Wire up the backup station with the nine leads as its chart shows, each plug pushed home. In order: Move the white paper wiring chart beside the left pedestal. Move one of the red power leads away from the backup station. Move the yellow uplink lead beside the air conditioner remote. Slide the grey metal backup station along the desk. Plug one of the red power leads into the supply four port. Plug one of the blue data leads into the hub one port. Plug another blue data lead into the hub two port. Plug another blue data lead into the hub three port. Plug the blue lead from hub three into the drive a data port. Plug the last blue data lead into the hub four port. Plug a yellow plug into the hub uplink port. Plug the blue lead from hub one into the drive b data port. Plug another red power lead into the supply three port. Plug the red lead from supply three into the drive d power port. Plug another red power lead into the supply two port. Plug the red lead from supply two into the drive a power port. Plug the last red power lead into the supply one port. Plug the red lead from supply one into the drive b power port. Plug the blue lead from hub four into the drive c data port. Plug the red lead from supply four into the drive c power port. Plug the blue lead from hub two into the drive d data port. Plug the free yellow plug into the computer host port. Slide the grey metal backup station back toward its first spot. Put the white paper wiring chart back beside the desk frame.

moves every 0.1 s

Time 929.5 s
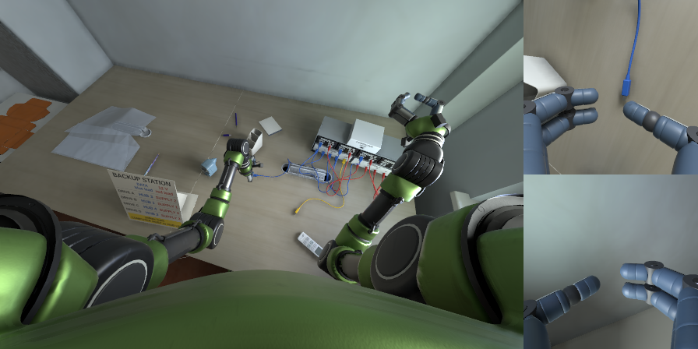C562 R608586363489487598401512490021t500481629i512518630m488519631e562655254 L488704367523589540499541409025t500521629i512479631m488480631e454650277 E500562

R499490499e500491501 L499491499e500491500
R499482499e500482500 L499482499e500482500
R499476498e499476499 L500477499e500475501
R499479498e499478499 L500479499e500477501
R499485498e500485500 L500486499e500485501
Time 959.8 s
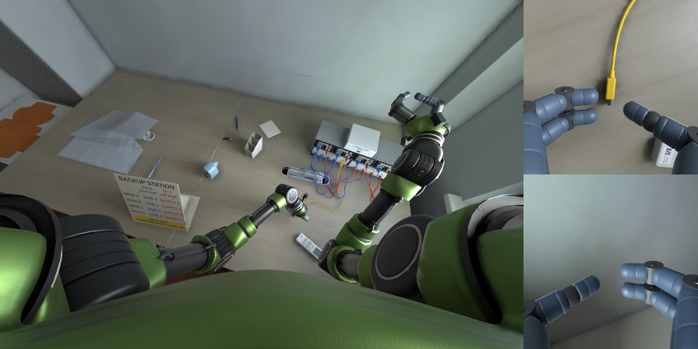C562 R608586363489487599401511491021t500480629i512518631m488518631e562655255 L545726314510599512577500437025t500521629i512479631m488480630e463653262 E500562

L499522499
L498518499
L499514499
L499510499
hold
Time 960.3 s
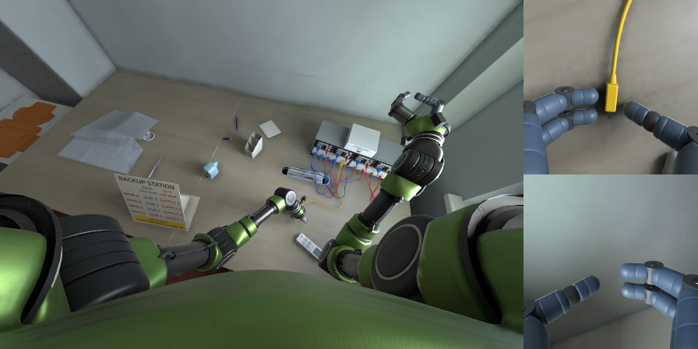C562 R608586363489487599401511491021t500480629i512518631m488518631e562655255 L545734314510599512577500436025t500521629i512479631m488480630e465652263 E500562

L499502499
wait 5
L500499500
hold
hold
hold
Lt500496500i500504500m500504500
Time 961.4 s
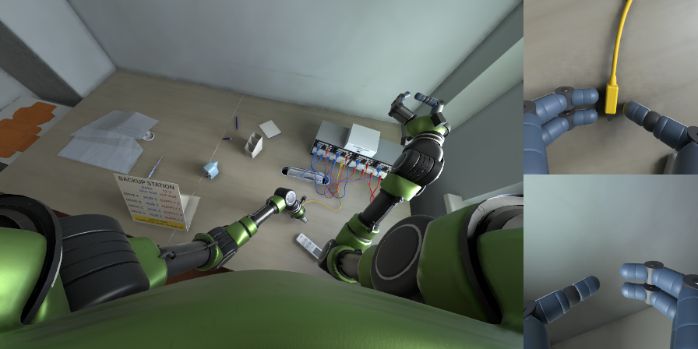C562 R608586363489487599401511491021t500480629i512518631m488518631e562655255 L545735314510599512577500436025t500521629i512479631m488480630e465652263 E500562

Lt500495500i500505500m500505500
Lt500495500i500505500
Lt500495500i500505500m500505500
Lt500495500i500505500m500505500
Lt500495500i500505500m500505500
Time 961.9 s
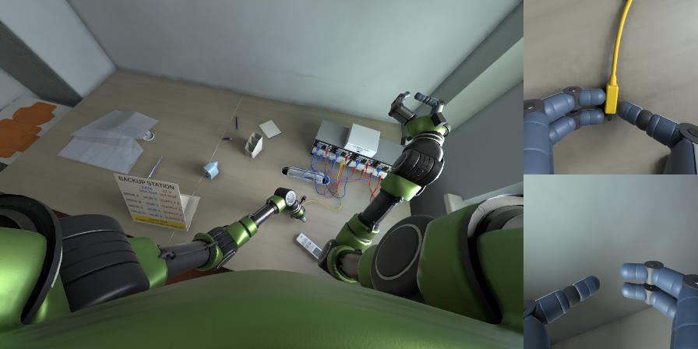C562 R608586363489487599401511491021t500480629i512518631m488518631e562655255 L545735314510599512577500436011t500514629i512486631m488486630e465652263 E500562

Lt500495500i500505500m500505500
Lt500501500i500500499m500505500
Lt500499499i500501499m500501500
Lt500496497i500503498m500501498
Lt500493496i500505498m500502498
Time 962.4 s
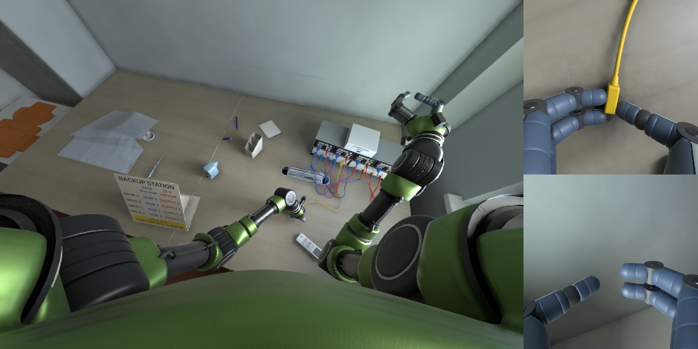C562 R608586363489487599401511491021t500480629i512518631m488518631e562655255 L545735314510599512577500436006t500512629i512488631m488489630e465652263 E500562

Lt500493496i500505498m500503498
hold
hold
R498514496498499508500t500498500i500502500m500502499 L500493500t500495498m500504498
R497530493496499517500 L502485501
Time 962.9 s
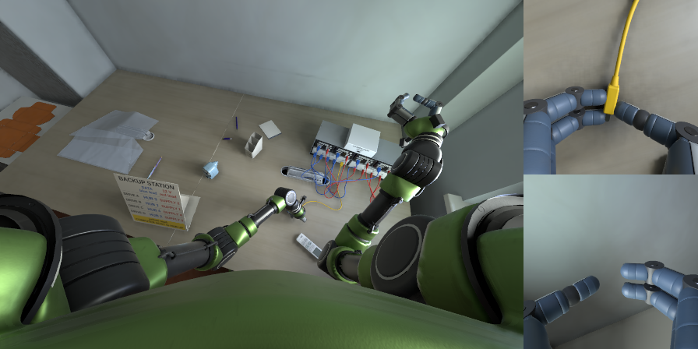C562 R608589363489488599401506490022t500479629i512519631m488519631e561655254 L545733314511599512577500436005t500511629i512488631m488489630e465652263 E500562

R495545490494499526500i500502500m500502500 L505473504499500500500
R494551487493499531500 L510463507498500499500
R492555484492500535500 L515453511493502497500
R492556482493501538500 L519447512488504495500
R492553482493503540500 L524445513482507491500i500506497
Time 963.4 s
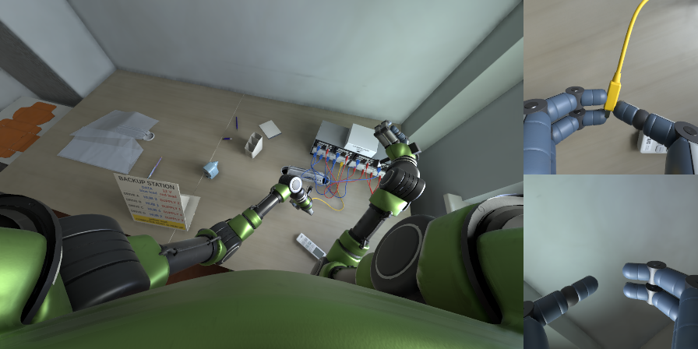C562 R606610358493493600409460491025t500478629i512520631m488520631e552655242 L551717318514599504575492435005t500510629i512488631m488490630e468650268 E500562

R492550482494505540500 L527446514478510487500
R491544482495506540500 L530449516477513483500
R491540483496507540500 L533452518479513481500
R491536484497508540500 L534457520483509480500
R492533485497509540500 L533463522487505481500
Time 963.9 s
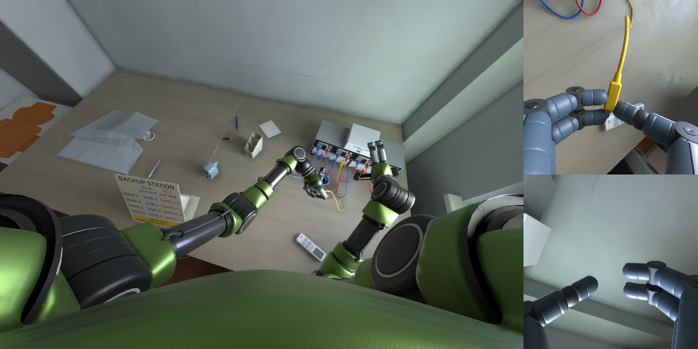C562 R603633349507501600456410504025t500478629i512520631m488520631e545654232 L567693326538587468555451432004t500510629i512489631m488490630e481638288 E500562

R492529486497510540500 L528471523490500484500
R493525488497510539500 L522478522493497488500
R493523490497510539500 L513488515496496493500
R493520492498511539500
R493518494498511539500 L500498501
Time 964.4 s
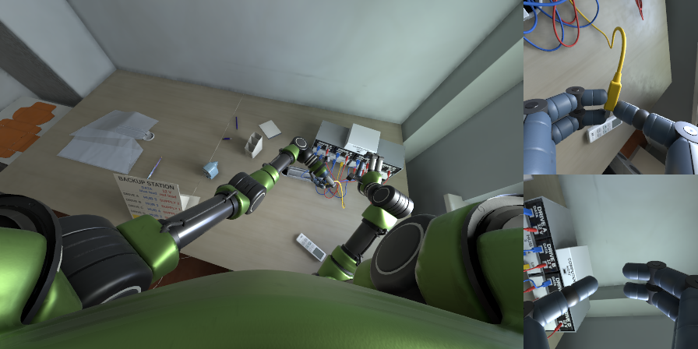C562 R600644345520514597519402510025t500478629i512520631m488520631e543653230 L575686333551577462549438438004t500510629i512489631m488490630e488625300 E500562

R493517496497511539500
R493515497496511539500
R494514499495511539500
R494513500495510539500
R494512500494510539500
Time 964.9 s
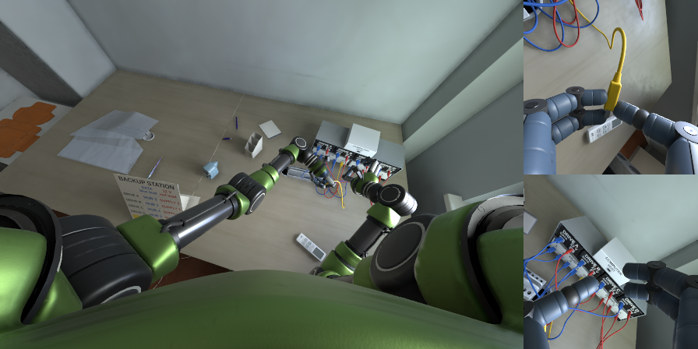C562 R598651344522532592569428509025t500478629i512520631m488520631e545654235 L575686333551577462549438438004t500510629i512489631m488490630e488626300 E500562

R494511500493510539500
R494511499492509539500
R494512499490509539500
R494513497489509538500
R494514496488508538500
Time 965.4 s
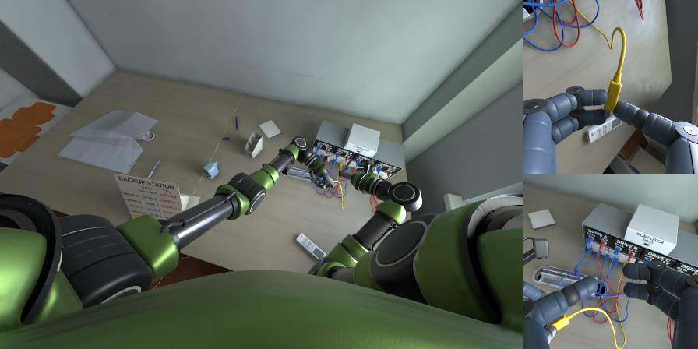C562 R595659344507557582599488501025t500478629i512520631m488520631e550655241 L575686333551578462549438438004t500510629i512489631m488490630e487626300 E500562

R494515494487508538500
R494515492486508537500
R493516490485508537500
R492517489484507537500
R491517487483507537500
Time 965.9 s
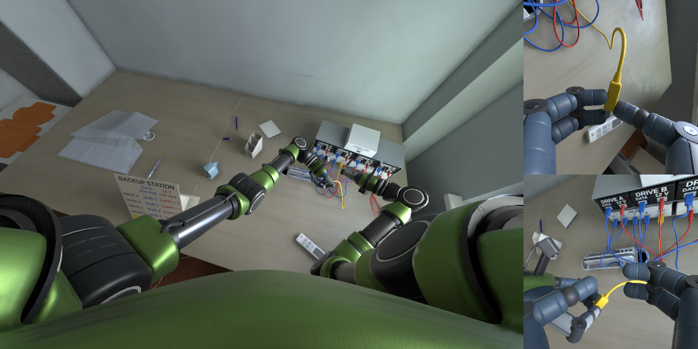C562 R592667340477570567589543485025t500478629i512520631m488520631e555656246 L575686333551578462549438438004t500510629i512489631m488490630e487626300 E500562

R490518485482507536500
R489518484482507535500
R488518483483506534500
R488516483484506532500
R489514485485505528500
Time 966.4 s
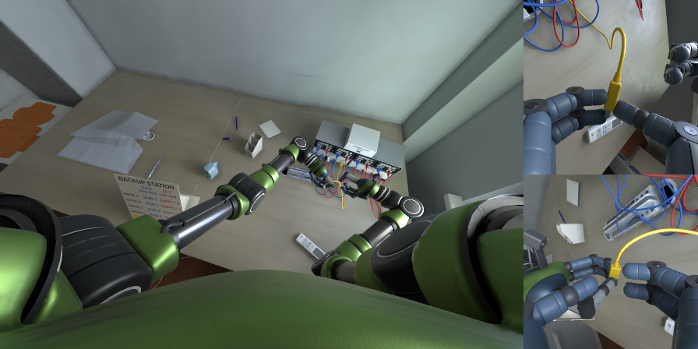C562 R586675332445566552553575460025t500478629i512520631m488520631e556656247 L575686333551578462549438438004t500510629i512489631m488490630e487626300 E500562

R491511487488504523500
R494506492492502514500
hold
R498500498
hold
hold
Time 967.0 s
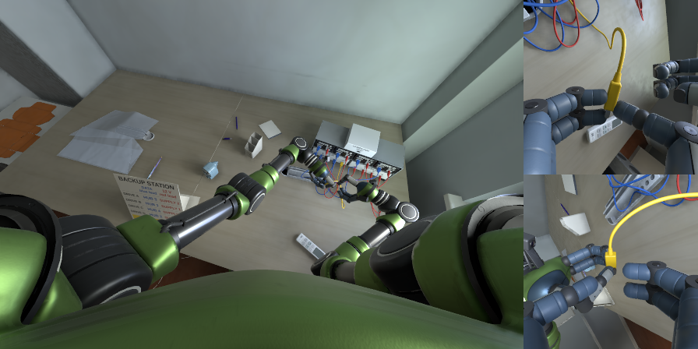C562 R584677330436561547539578452025t500478629i512520631m488520631e555656246 L575686333551578462549438438004t500510629i512489631m488490630e487626300 E500562

R492505504501505497500
R486511509501509494500
R483514511501510493500
R485513510501508494500
R488512508
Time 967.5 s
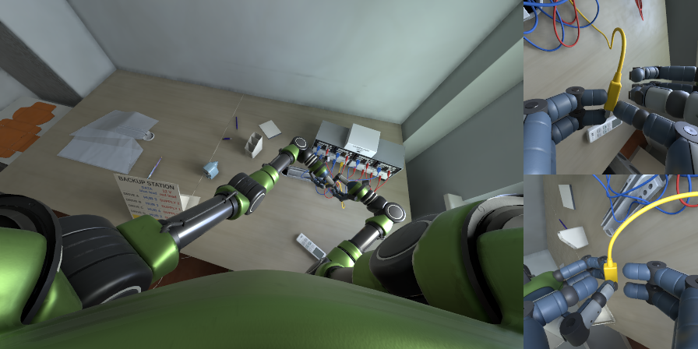C562 R579682334447565554539576448025t500478629i512520631m488520631e549655241 L575686333551577462549438438004t500510629i512489631m488490630e488626300 E500562

R490510507500503498500
R493508506
R494505504
R496503502
hold
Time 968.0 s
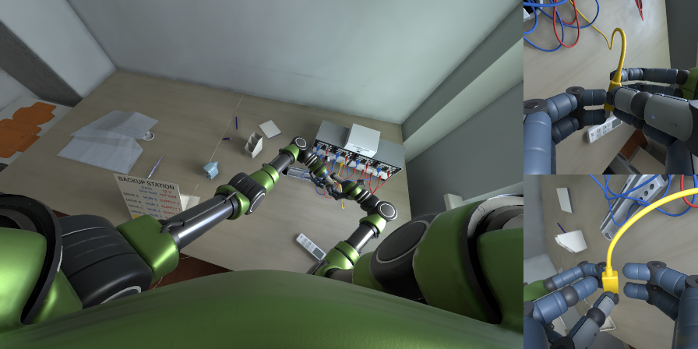C562 R577686337448566555539575447025t500478629i512520631m488520631e548655240 L575686333551578462549438438004t500510629i512489631m488490630e487626300 E500562

hold
hold
R499499499t500505500i500495500m500495500
hold
Ri500495500m500495500
Rt500505500i500495500m500495500
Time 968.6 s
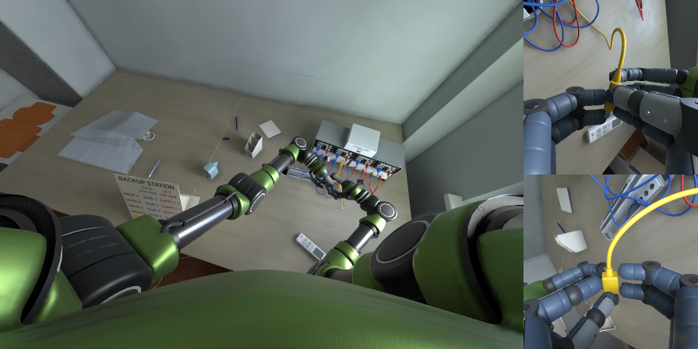C562 R577686337448565555539575447015t500483629i512515631m488515631e548655240 L575686333551578462549438438004t500510629i512489631m488490630e487626300 E500562

Rt500505500i500495500m500495500
Rt500499500i500495500m500497500
Rt500501499i500499499m500498499
Rt500504497i500498498m500497498
Rt500507496i500497497m500496497
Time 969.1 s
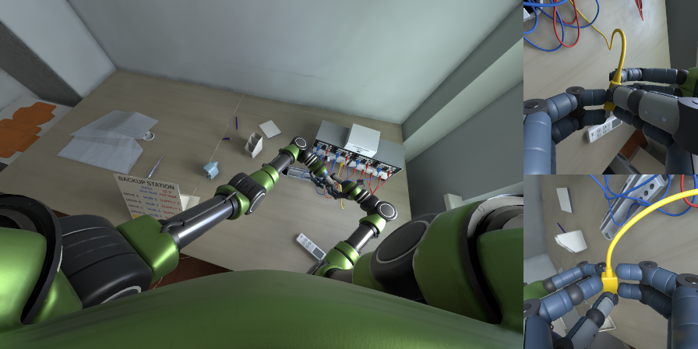C562 R577686337448566555539575447012t500484629i512513631m488513631e548655240 L575686333551578462549438438004t500510629i512489631m488490630e487626300 E500562

Rt500507496
Ri500496498m500495497
hold
Rt500506498m500495498
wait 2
Rt500508495i500493497m500493496 Lt500498499i500503498m500502499
Rt500510494i500492496m500492495 Lt500501500i500501500m500501500
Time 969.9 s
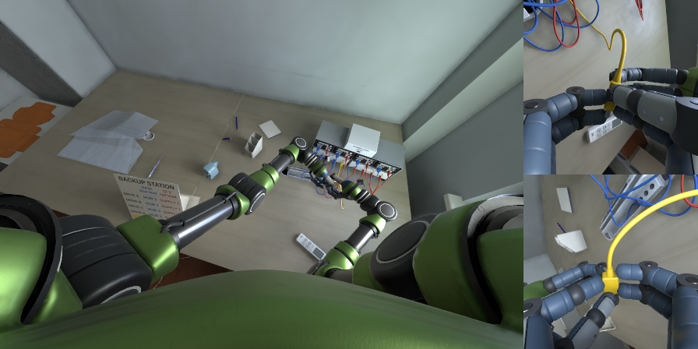C562 R577686337448566555539575447011t500485629i512513630m488513631e548655240 L575686333551578462549438438005t500511629i512489631m488490630e487626300 E500562

Rm500491495 Lt500501500i500498500m500498500
Lt500502500i500497500m500497500
Ri500491496 Lt500503500i500496500m500495500
Lt500506500i500495500m500494500
Lt500506500
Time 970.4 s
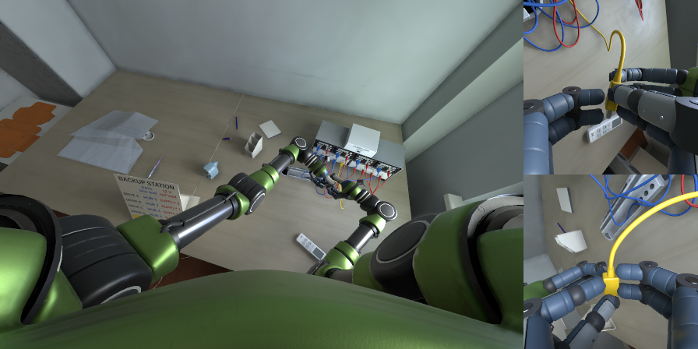C562 R577686337448565555539575447010t500486628i512513631m488513630e548655240 L575686333551578462549438438012t500514629i512486631m488486630e487626300 E500562

hold
Lm500499501
hold
L496495501
L491487505
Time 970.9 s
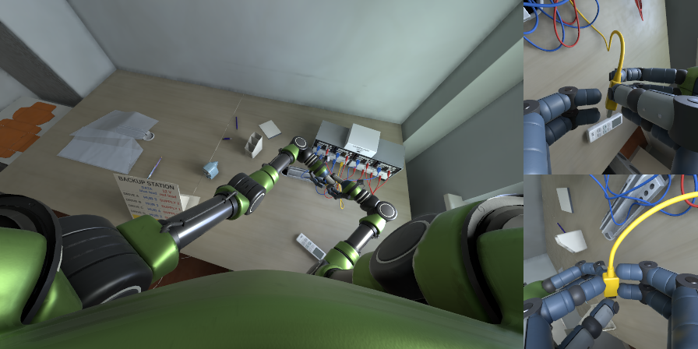C562 R577686337448565555539575447010t500486628i512513631m488513630e548655240 L574685333551578462549438438020t500520629i512482631m488482631e487626300 E500562

L483481509501501499500
L476479512504502499500
L466487512510503498500
L456500511519506497500
R500500500502498496500 L446513509527508496500
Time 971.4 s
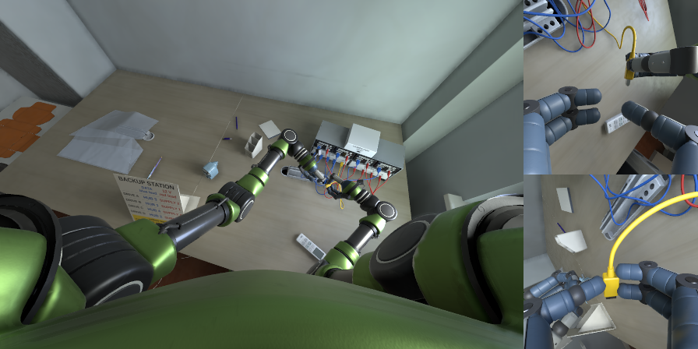C562 R577686336448566555539575447010t500486628i512513631m488513630e548655239 L560681339551581473544448427020t500520629i512482631m488482631e479634296 E500562

R502501502504493490500 L439520509534510495500
R504502504506488482500t500508496i500491494 L434519510538510495500
R507503506508485476500 L432513512540510495500
R509503507510482471500 L431504514541509496500
R511502508512480469500 L430494515541508497500
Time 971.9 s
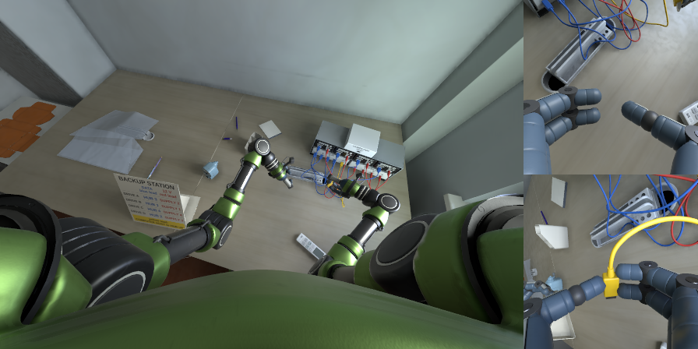C562 R580687339458573554567565464010t500486628i512513630m488513630e552655243 L534687345556582511530492405020t500520629i512482631m488482631e460649277 E500562

R513501509513478468500 L431484517542507499500
R514501511514478468500 L431476518542506501500
R515500512514477468500 L433469518542505503500
R515499512515477469500 L434464517541504505500
R514498512515476469500 L436459517541504508500
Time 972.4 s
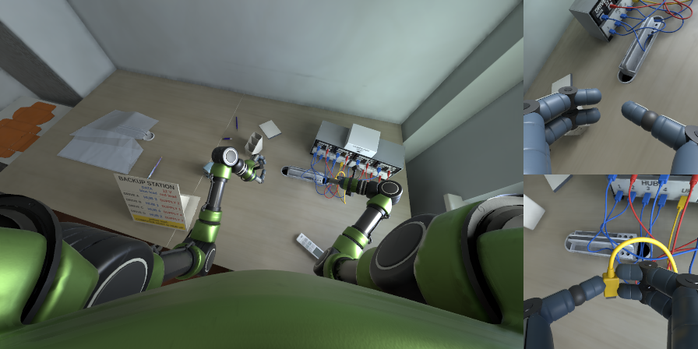C562 R587688345478576561597521509010t500486628i512513630m488513630e558656249 L500674355558559557519558421020t500520629i512482631m488482631e448655257 E500562

R514498512515476469500 L437456516540503510500
R514498513515475470500 L439453515538502513500
R514498513515475470500 L439452513537502515500
R513499513514474471500 L440451512536501518500
R513500512514473471500 L440451511535500520500
